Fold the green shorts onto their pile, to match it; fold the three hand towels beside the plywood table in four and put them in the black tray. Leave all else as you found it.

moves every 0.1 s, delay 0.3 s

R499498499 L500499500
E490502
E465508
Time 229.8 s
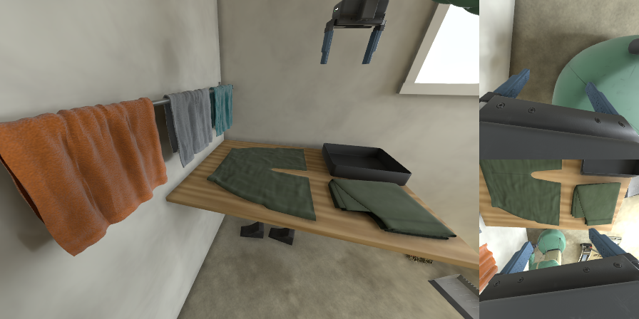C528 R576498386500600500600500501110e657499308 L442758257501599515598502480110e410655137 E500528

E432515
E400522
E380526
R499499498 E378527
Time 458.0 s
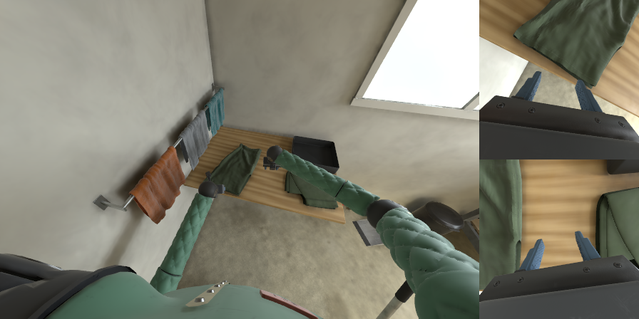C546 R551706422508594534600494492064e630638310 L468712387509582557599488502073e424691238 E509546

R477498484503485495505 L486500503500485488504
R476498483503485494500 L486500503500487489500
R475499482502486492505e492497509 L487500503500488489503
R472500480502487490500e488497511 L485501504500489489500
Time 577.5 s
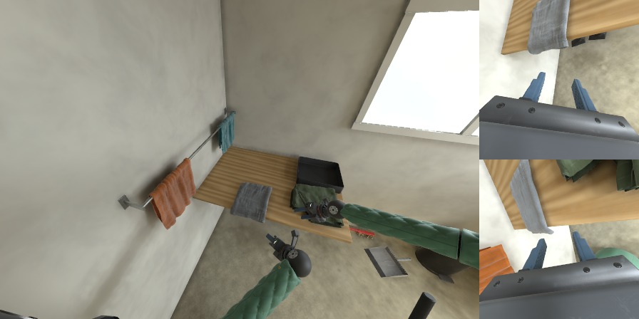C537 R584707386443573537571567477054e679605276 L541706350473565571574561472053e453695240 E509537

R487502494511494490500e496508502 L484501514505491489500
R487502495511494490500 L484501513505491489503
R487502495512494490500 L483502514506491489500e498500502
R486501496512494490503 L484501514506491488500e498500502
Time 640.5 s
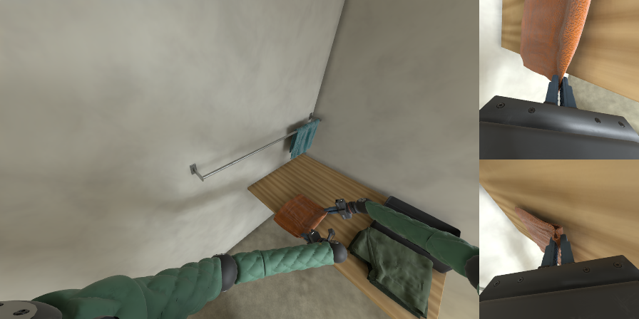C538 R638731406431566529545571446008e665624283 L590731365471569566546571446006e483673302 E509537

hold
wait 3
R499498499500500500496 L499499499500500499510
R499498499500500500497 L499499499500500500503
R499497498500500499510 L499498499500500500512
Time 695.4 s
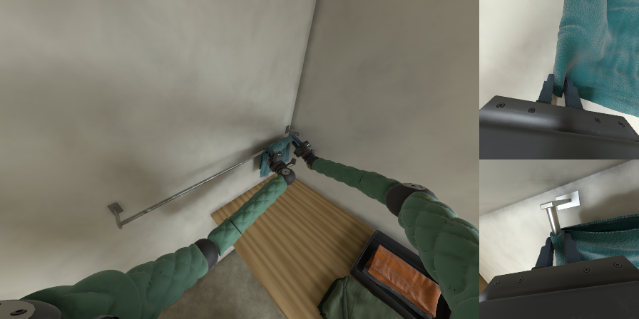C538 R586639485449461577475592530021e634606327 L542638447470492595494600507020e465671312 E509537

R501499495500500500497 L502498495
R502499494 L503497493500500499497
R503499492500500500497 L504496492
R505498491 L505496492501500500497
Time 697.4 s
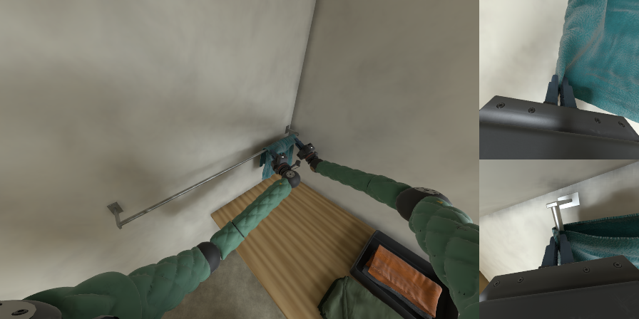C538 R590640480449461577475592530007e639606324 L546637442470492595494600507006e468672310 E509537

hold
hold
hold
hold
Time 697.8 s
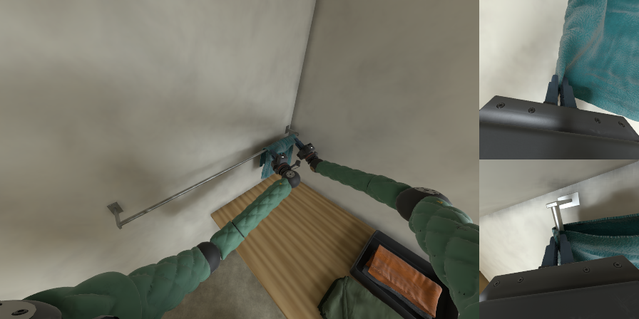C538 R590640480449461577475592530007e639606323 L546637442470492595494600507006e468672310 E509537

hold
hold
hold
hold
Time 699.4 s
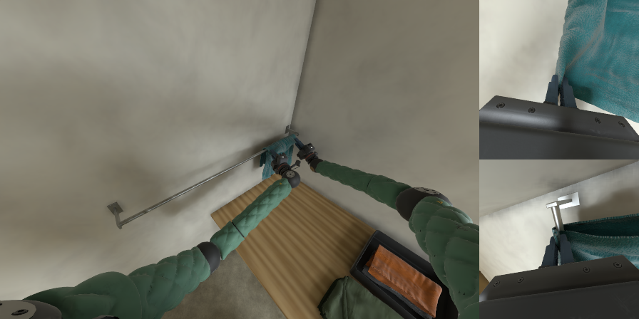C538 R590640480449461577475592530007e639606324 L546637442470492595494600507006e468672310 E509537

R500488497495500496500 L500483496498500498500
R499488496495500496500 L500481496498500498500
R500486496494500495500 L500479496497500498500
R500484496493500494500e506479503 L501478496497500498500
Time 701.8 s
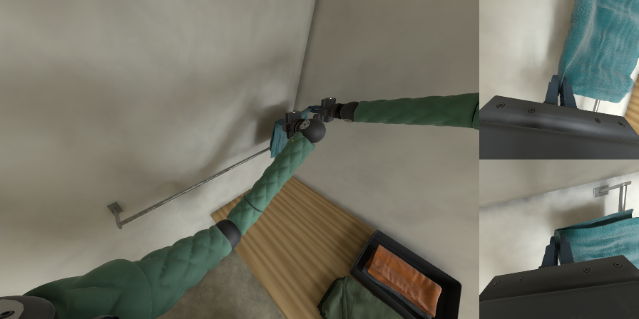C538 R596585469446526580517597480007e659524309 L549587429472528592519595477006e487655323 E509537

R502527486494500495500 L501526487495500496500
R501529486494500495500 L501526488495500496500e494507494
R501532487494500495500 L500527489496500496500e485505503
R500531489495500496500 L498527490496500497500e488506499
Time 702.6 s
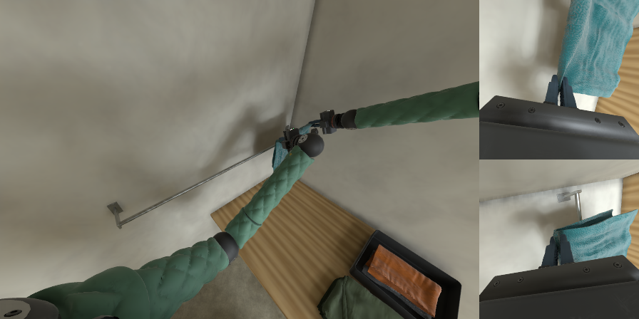C538 R599607460451546574530588464007e654517311 L551608419476544587530588464006e484664314 E509537

hold
hold
hold
hold
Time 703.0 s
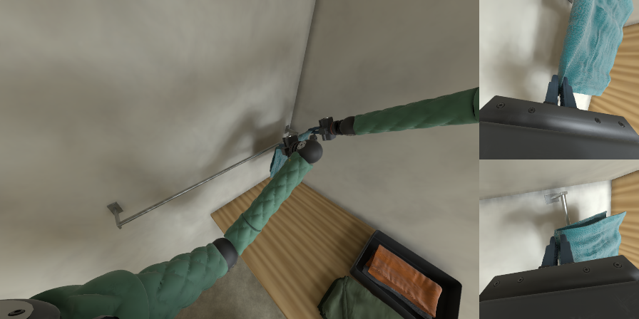C538 R599613458452549573532587462006e654518312 L551613418477546586532587462006e484666312 E509537

R498499500
L499499499
hold
hold
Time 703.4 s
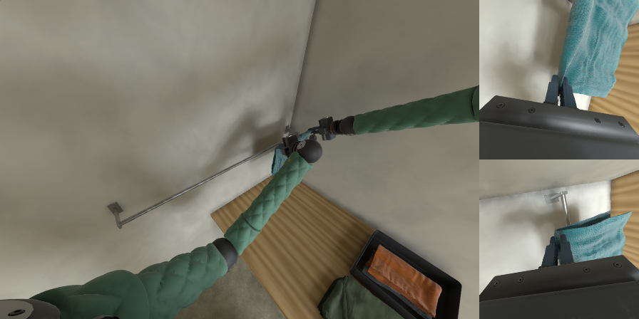C538 R599613458452549573532587462006e654518312 L551613418477546586532587462006e484666312 E509537

hold
L498498499
hold
hold
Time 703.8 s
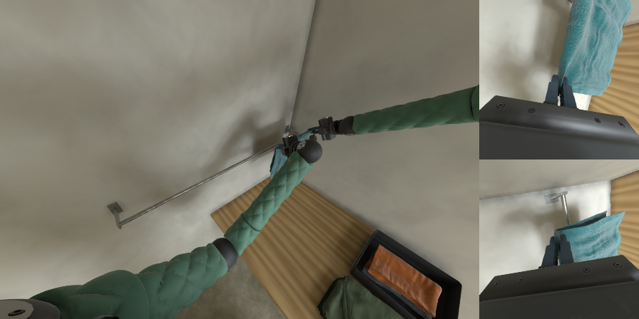C538 R599613458452549573532587462006e654518312 L551613418477546586532587462006e484666312 E509537

hold
hold
hold
hold
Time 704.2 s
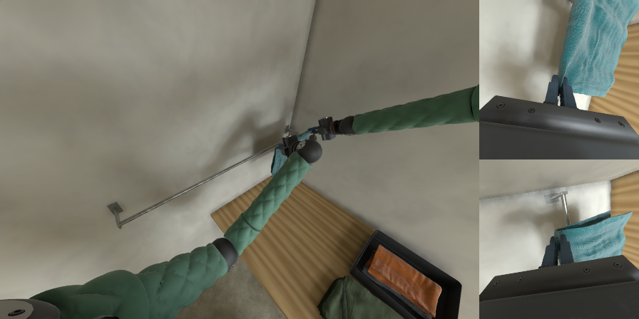C538 R599613458452549573532587462006e654518312 L551613418477546586532587462006e484666312 E509537

hold
hold
B496504500
B488510501
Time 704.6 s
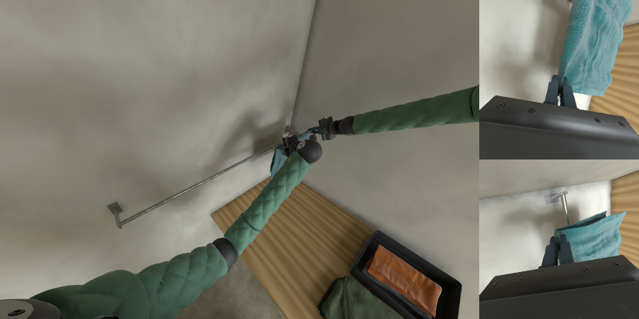C538 R599613458452549573532587462006e654518312 L551613418477546586532587462006e484666312 E509537

B480517500
B472523500
B465529500
B458534501
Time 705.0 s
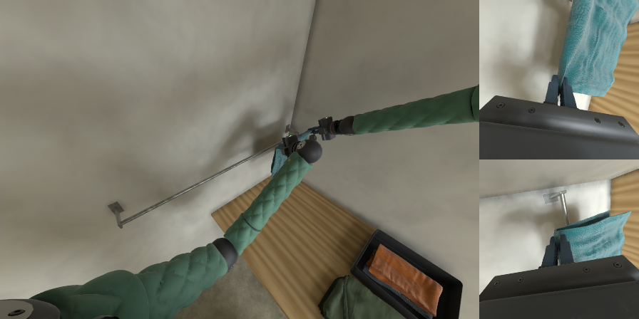C538 R598614457452550572532587462006e651517309 L550614417477546586532587462006e480666308 E509537

B453538501
B450541501
B448543501
B447544500
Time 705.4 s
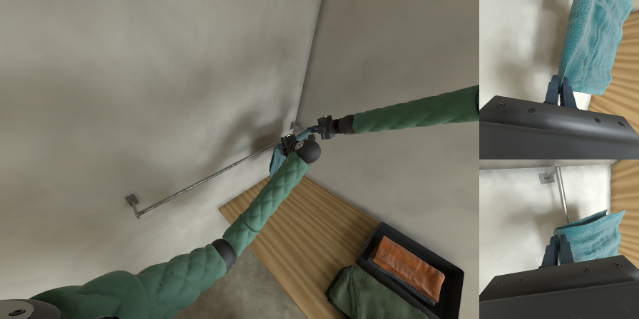C538 R596612456452549573532587462006e649517306 L548613415477546586532587462006e477667307 E509537

B448544500
B451541500
B455538500
B461533500
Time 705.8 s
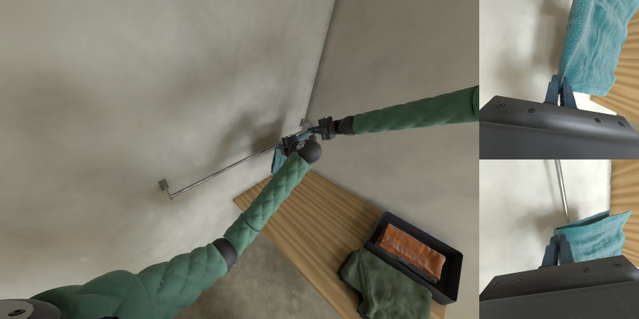C538 R599612458452550573532587462006e655518313 L551613418477546586532587462006e485666312 E509537

B465530500
B474522500
B481516501
B490508501
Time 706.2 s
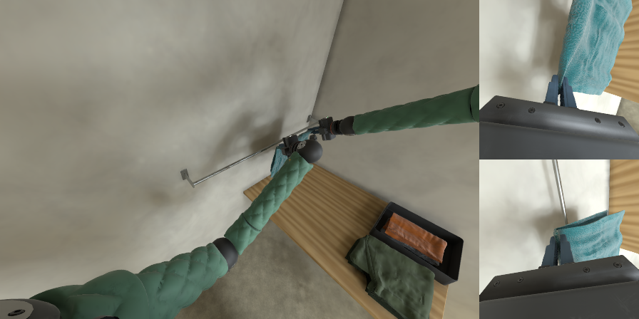C537 R600613459452549573532587462006e653518312 L552613418477546586532587462006e483666311 E509537

hold
hold
hold
hold
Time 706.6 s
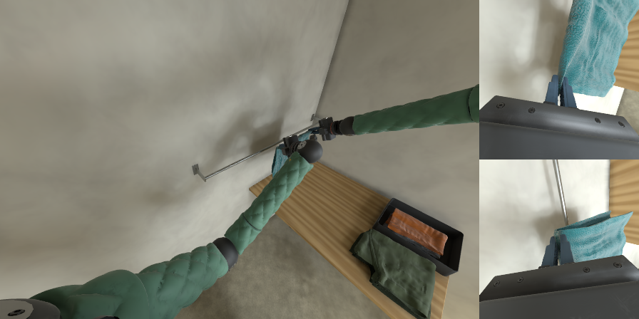C537 R601613460452549573532587462006e655519315 L553613419477546586532587462006e486666314 E509537

hold
hold
hold
hold
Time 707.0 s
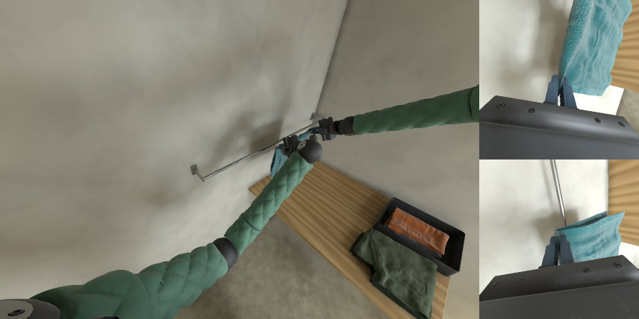C538 R599613458452550573532587462006e653518311 L551613418477546586532587462006e483666311 E509537

hold
hold
R498498498
hold
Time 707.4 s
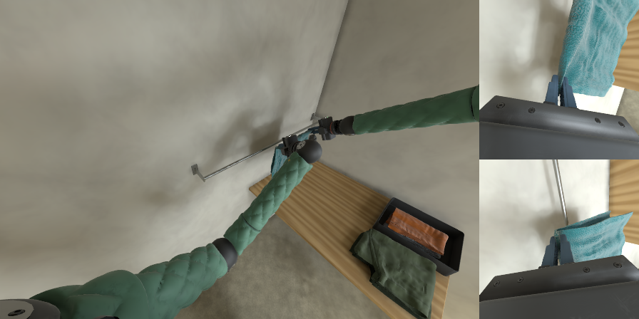C538 R599612458452549573532587462006e654518313 L551613418477546586532587462006e484666312 E509537

hold
hold
R499498499
hold
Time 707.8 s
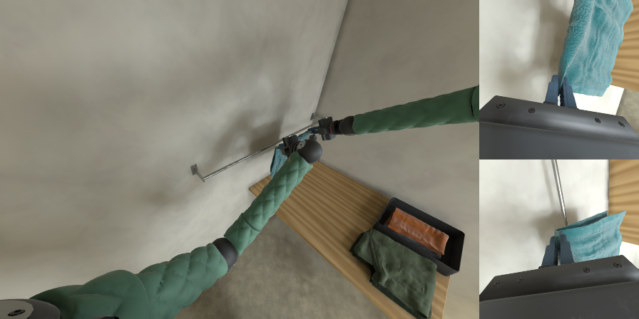C538 R599613458452549573532587462006e654518312 L551613418477546586532587462006e483666311 E509537

hold
hold
hold
L498498498
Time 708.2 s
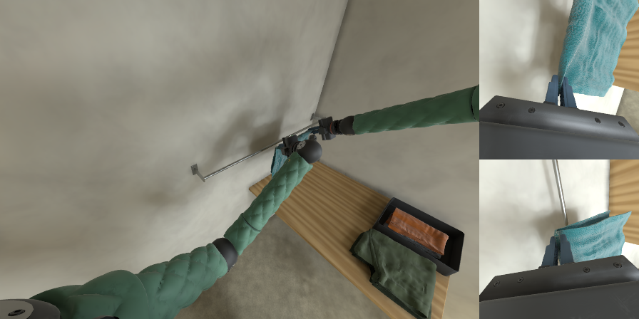C538 R599613458452549573532587462006e654518312 L551613418477546586532587462006e484666312 E509537

hold
hold
hold
hold
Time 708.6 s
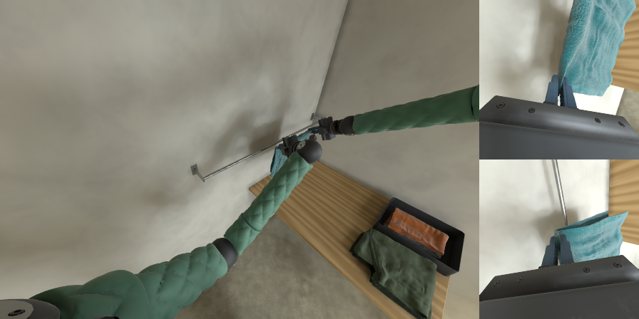C538 R599613458452549573532587462006e654518312 L551613418477546586532587462006e484666312 E509537

hold
hold
hold
hold
hold
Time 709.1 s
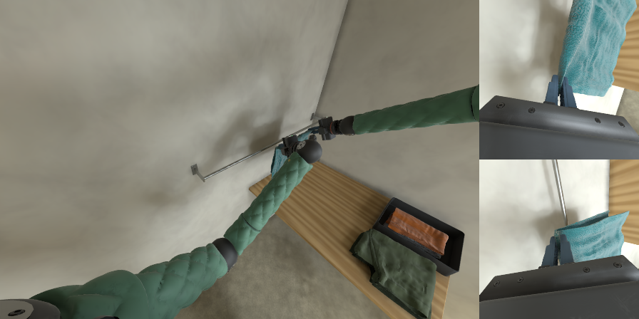C538 R599613458452549573532587462006e654518312 L551613418477546586532587462006e484666312 E509537

R498504498 L498504498
R497510497499500499500 L497510498499500499500
R497515497 L497515498
R497516498499500499500 L497515498499500499500
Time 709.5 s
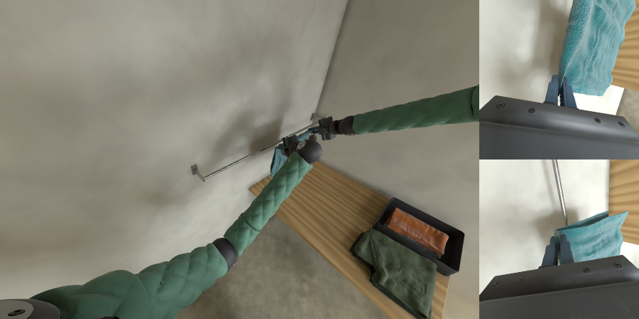C538 R599613458452549573532587462006e654518312 L551613418477546586532587462006e484666312 E509537

R498519497498500499500 L497517497498500499500
R497518496498500498500 L497518496498500498500
R497519496 L497519496498500498500
R497521496499500499500 L497520496
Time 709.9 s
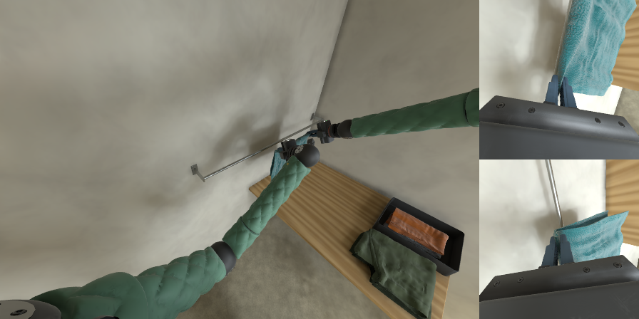C538 R599619458453551572533586461006e654521314 L551619418478547585533586461006e482669309 E509537

R498522496498501498500 L498521497498500499500
R497523496 L497524497498500498500
R497524496498500498500 L497524497498500498500
R498526496498500498500 L497525497498500498500
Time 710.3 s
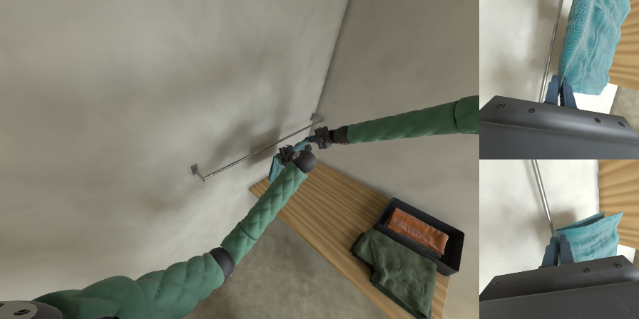C538 R598629457454554571535584459006e654527316 L550629416479550584535584458006e480673303 E509537

R497526497498500498500 L498526496498500498500
R499527496498500498500 L497527496498500498500
R499527496498500498500 L499527496498500498500
R499528495497501498500 L499528497497500498500
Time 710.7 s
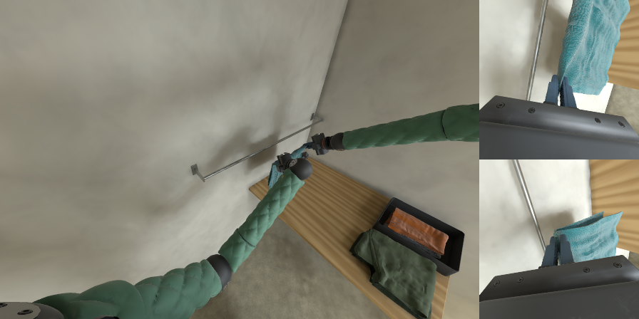C538 R597638456455557569537582457006e653532318 L549639416480553582537582456006e478676299 E509537

R499529496497501498500 L499528496497500498500
R499529496498500498500 L499529496497500498500
R499531496498500498500 L500529497498500498500e491502501
R500530496498500498500 L500529497498500498500e481499512
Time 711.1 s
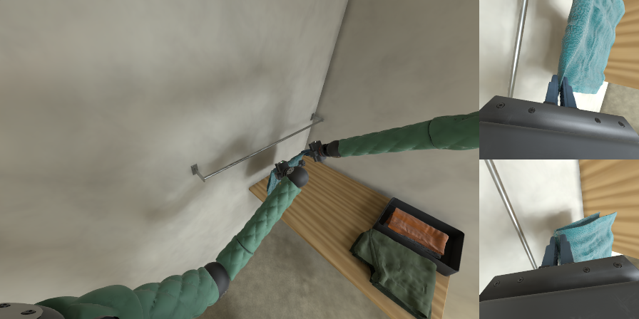C538 R597651455457560567539580454006e652538321 L549651415481556581539580454006e476679294 E509537

R501530495498500498500 L500531496498500498500e484500509
R502532493498500498500 L502532494498500498500
R505531491 L505532491498501498500
R507530489499501499500 L507529489
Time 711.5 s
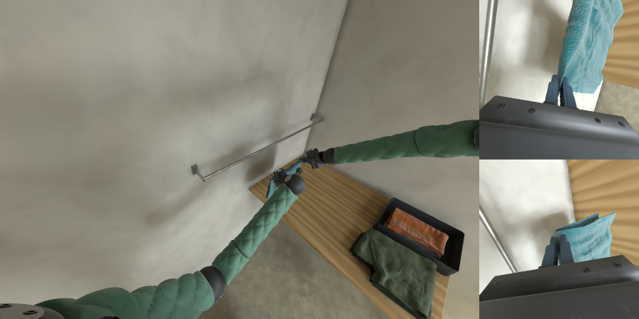C538 R598666454459564565541577451006e649548325 L550666414483559579541577451006e469681293 E509537

R510527486498501499500 L509525487499500499500
R510523484 L511522484498500499500
R513518480499500499500 L514518480e505500498
R516515476 L516514477499500499500e498498508
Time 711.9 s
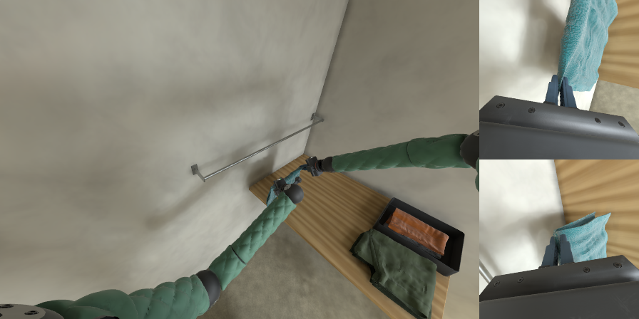C538 R601680450460566564542575449006e651557324 L553680410484561577542575449006e469684287 E509537

R519515474499500499500 L517514475e501497506
R519516474 L518515475499500499500e507498499
R516516477 L518516477e504497505
R515519478 L515518479e501497509
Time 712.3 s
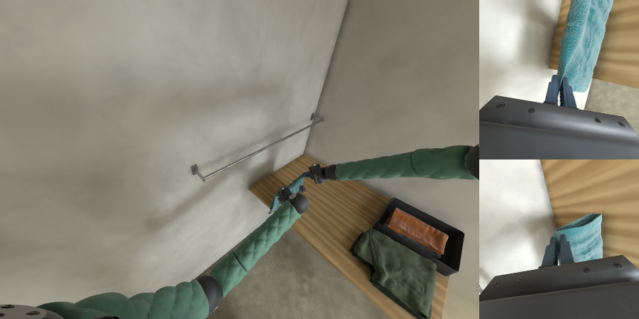C538 R606687444461567563543574448006e655561320 L558687403485563576543574448006e469684286 E509537

R513520480499500499500 L513520482499500499500e505498503
R513521481 L513522482
R512520482 L513521482e510498498
R513522481 L513521481e504496509
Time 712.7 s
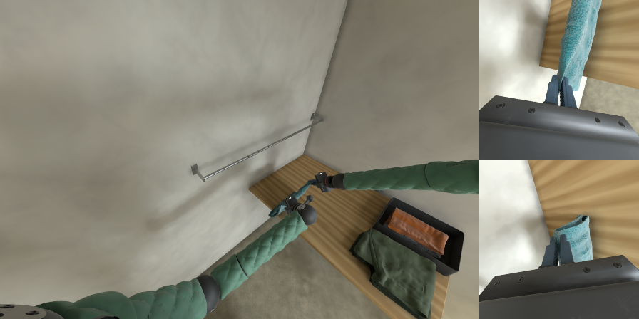C538 R614695435461568563543573448006e662567314 L566695394485563576544573448006e468684287 E509537

R513521482 L512521482e504496510
R511520483 L511520484499500499500
R512520482499500499500 L512519484
R511518484 L512518483e510496504
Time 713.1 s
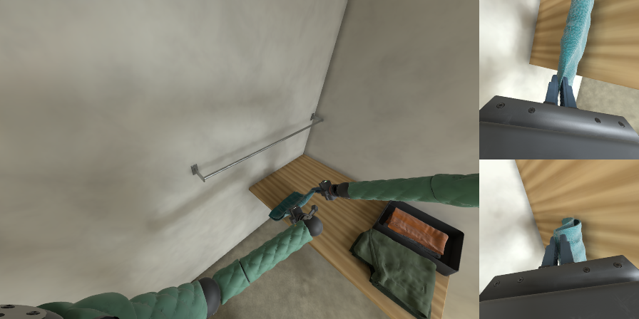C538 R620705427462568562544572447006e666574308 L572705386486564576544573447006e469685286 E509537

R511518484 L511518483e506494512
R511519483 L510518485499500499500e507494510
R510517484499500499500 L510517486e509494509
R510515485 L510515486e509493512
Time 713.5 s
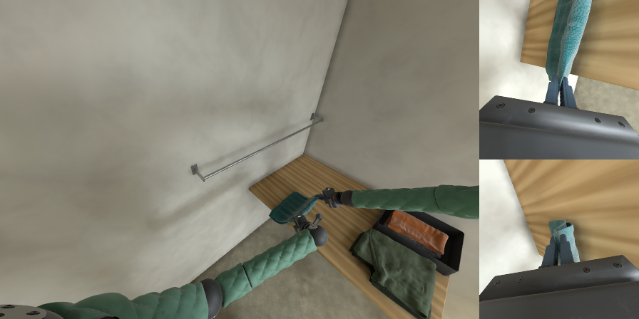C538 R626715420462569562545572447006e669582303 L578715379486564575545572447006e470684286 E509537

R510514486 L509514485e511494508
R509513486 L509513486499500499500e513496501
R508511486 L510511486e512495504
R509510485 L509510486e511493511
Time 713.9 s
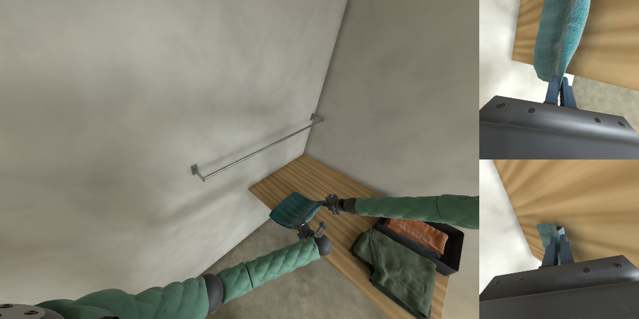C538 R631723414463570561545571446006e670587299 L583722373486565575545571446006e471683289 E509537

R509508486 L508507488e511493510
R509507487 L508507488e512493509
R507505489 L508505489e512492510
R506504490 L507503490e512493509
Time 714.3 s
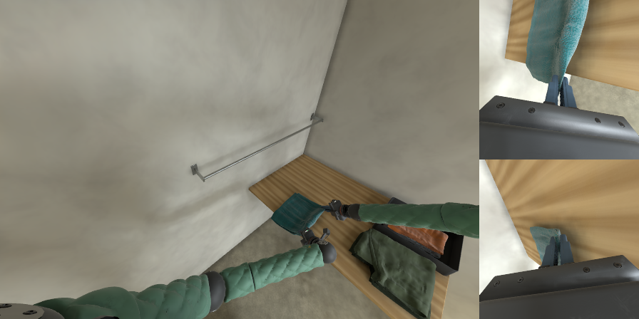C537 R635727409463570561545571446006e671590297 L587727369487565574546571446006e473682290 E509537

R503502493 L504501493
R501499496 L501500497499500500500
hold
R499498499 L498498500
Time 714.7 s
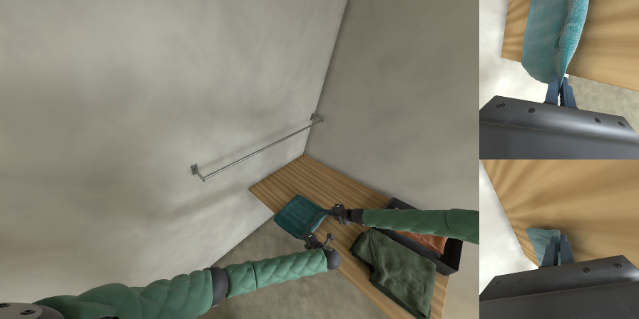C537 R639730405463570561545571446006e673591294 L590730364487565574546571446006e475680293 E509537

hold
hold
R500498498 L500498499
hold
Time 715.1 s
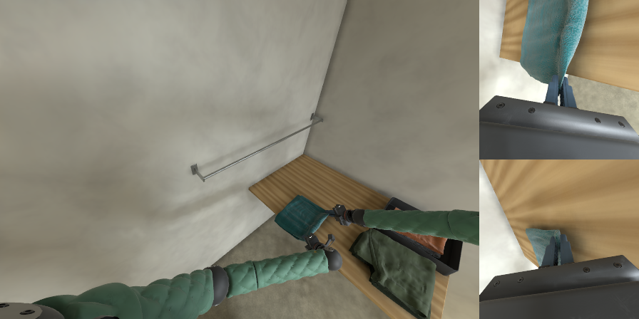C537 R639731404463570561545571446006e673592293 L591731364486566574545570445006e475680293 E509537

R500499498
hold
hold
hold
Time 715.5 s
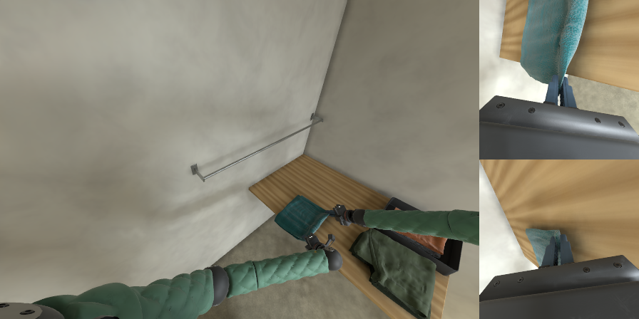C538 R639731404463570561545571446006e673591293 L591731364486566574545570445006e476680293 E509537

hold
hold
hold
R499498498500500500505 L499499499500500500506
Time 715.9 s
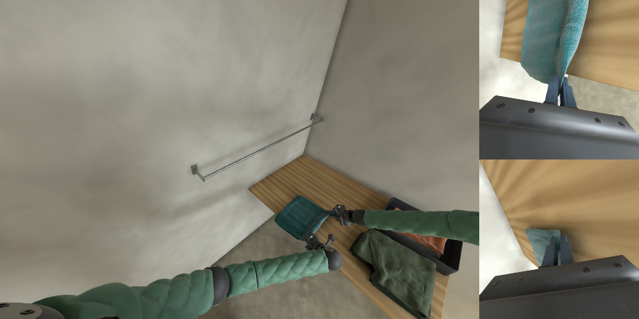C537 R640731404463570561545571446006e673592293 L591731364486566574545570445006e476680293 E509537

hold
R499498498500500499511 L500498498500500500511
R499498498 L500497498
R501497496500500500508 L501497496500500500509
R503497494 L503497494
R506496490500500500506 L507496490501500499506e511495503
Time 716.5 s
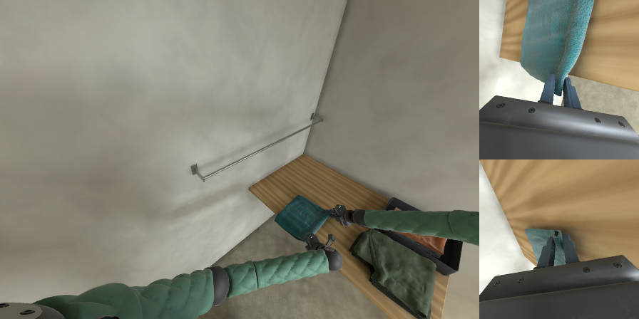C538 R640731404463570561546571446017e673591293 L591731363486566574545571445017e476680293 E509537

R510495485 L510495486e513491510
R512491483500500500505 L512491484500500500504e515490510
R510486484 L511486485e515491509
R506479488500500500505 L508479489500500500506e511491510
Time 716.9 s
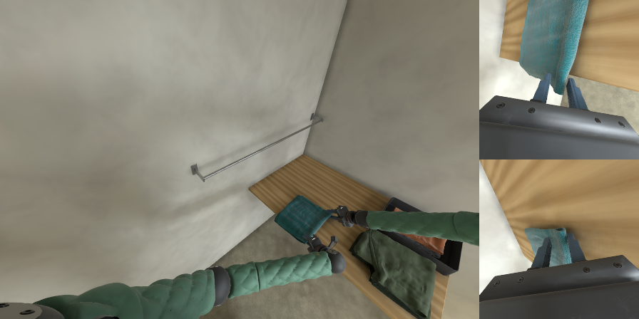C538 R643730400463570561546571446031e676590290 L595730360487565574546571446032e478678294 E509537

R502473494 L502473495e506492511
R499468499500500500505 L498468499500500500505
R498466501 L497466501
R497466501500500500503 L497466502500500500503
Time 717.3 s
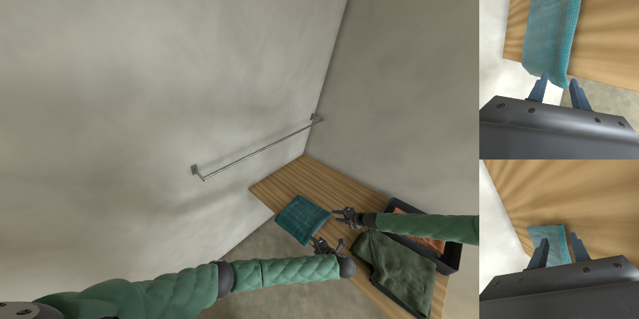C537 R646722396463570561545571446041e679583285 L598722356486565574545571446042e479676299 E509537

R496469501 L498469501
R498477500 L498477501
R499488500 L498488500
hold
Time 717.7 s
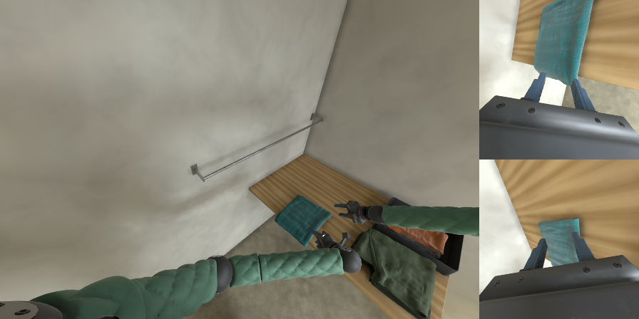C537 R646709397463570561545571446049e682572283 L597708356487566574545571446050e478675301 E509537

hold
hold
hold
hold
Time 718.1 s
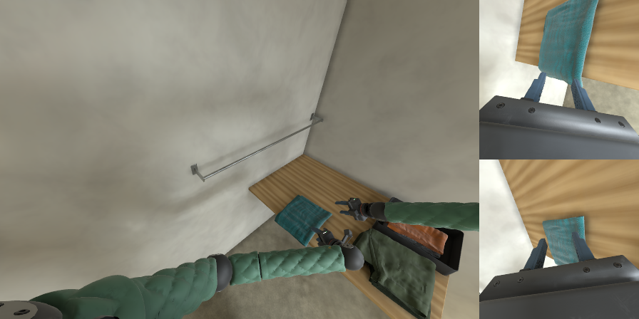C537 R646706397463570561545571446049e682569283 L597706357487566574545571446050e478675302 E509537

hold
R494498491501499497500 L495499500500499497500
R489499484502498494500 L491499501500497494500
R486499479503498492500 L487499501501496492500
R484498478503497491503 L486498500501496491503
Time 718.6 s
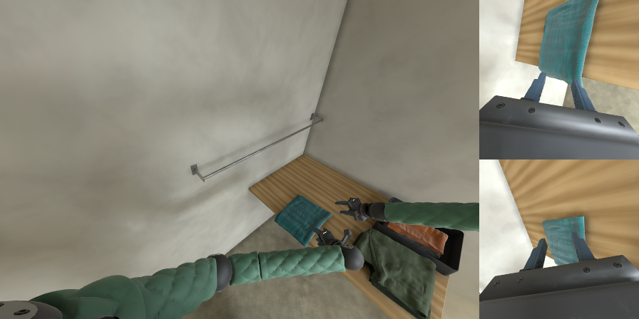C537 R645706397463570561546571446049e682569283 L597706357487566574546571446050e478675302 E509537

R483499476503496490500 L485498501501496490500e488504498
R481500476504496490500 L485499502501495490500e487504498
R480502474504496489500 L483500503501494489500
R480501473504496488500 L483501502501494488500
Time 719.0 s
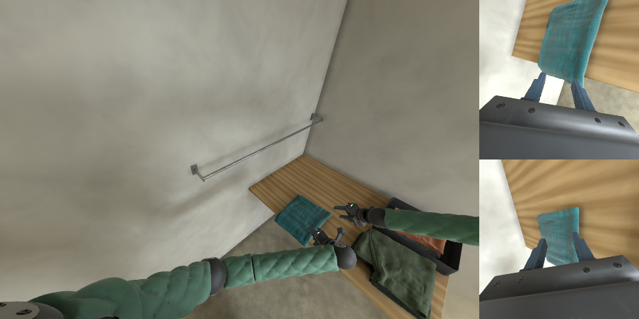C537 R640706388469572562556567451052e687575272 L592706357491566574557565449050e472677300 E509537

R479499473505495487500e502519478 L482500503501494487500
R478500472505495487500e501515483 L481501503501494487500
R478500473505495487503e499515488 L481500503501494487500
R477501473505495486500e499513491 L481501503502494486503
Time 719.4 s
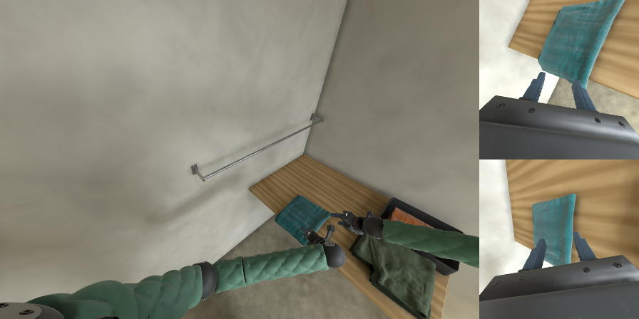C537 R632707377478573565570558459052e690585258 L585706359496567574571554455053e464681297 E509537

R477501474506495485500e498512495 L481502504502493486500
R477501475506494485500 L481502504501493485500
R477502475506494485500 L482502505501492484500
R478503476506494484503 L482502505502492484500
